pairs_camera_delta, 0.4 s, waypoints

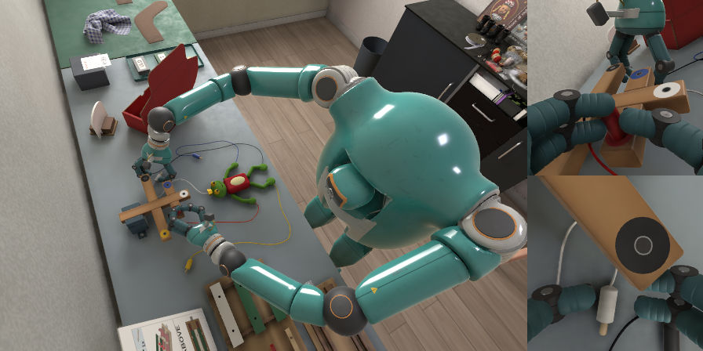R -366 14 944, -32 74 60, -94 -30 -14, 26, tips 0 -22 130, 12 21 131, -12 21 131. L -251 95 829, -73 -59 36, 59 -26 76, 5, tips 0 11 130, 12 -8 129, -12 -14 133. Base. Camera 865, 11 -53 -84

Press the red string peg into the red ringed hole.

R: position x=-2 y=+5 z=+6 rotation rx=+0.0 ry=+0.1 rz=+0.0 grip=-11 thumb thumb_x=+0 thumb_y=+6 thumb_z=+0 index index_x=+0 index_y=-5 index_z=+0 middle middle_x=+0 middle_y=-5 middle_z=+0 | L: position x=+0 y=+10 z=+10 rotation rx=-0.6 ry=+0.7 rz=-1.0 grip=-5 thumb thumb_x=+0 thumb_y=-1 thumb_z=-1 index index_x=+0 index_y=-3 index_z=+4 middle middle_x=+0 middle_y=+20 middle_z=-16 | base forward=+0 left=+0 turn_left=+0.0
